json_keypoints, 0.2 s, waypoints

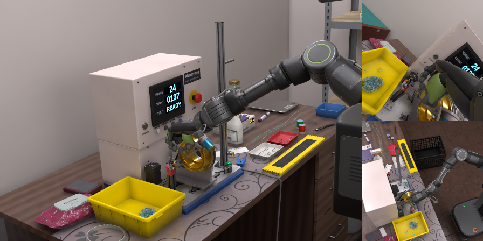R 672 -107 196, 29 -1 -96, 96 -1 29, 1, tips 19 33 96, 24 52 102, 6 50 71, -12 46 64, -26 44 58. Camera -223 962 763, 60 -73 -32, -79 -61 -6
{"arm": {"points": [636.9, -105.9, 310.3, 661.9, -106.7, 192.5, 682.1, -106.8, 198.7], "thumb": [19.0, 33.4, 96.1], "index": [24.1, 51.5, 101.7], "middle": [6.2, 50.0, 70.7], "ring": [-12.1, 46.1, 63.7], "little": [-26.0, 43.8, 58.0]}}

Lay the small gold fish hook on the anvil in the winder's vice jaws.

{"arm": {"points": [644.7, -107.6, 293.5, 665.5, -108.1, 174.9, 685.5, -108.2, 180.2], "thumb": [19.2, 33.6, 95.9], "index": [23.5, 50.5, 100.2], "middle": [6.2, 50.0, 70.8], "ring": [-12.1, 46.2, 64.0], "little": [-26.0, 43.8, 58.8]}}
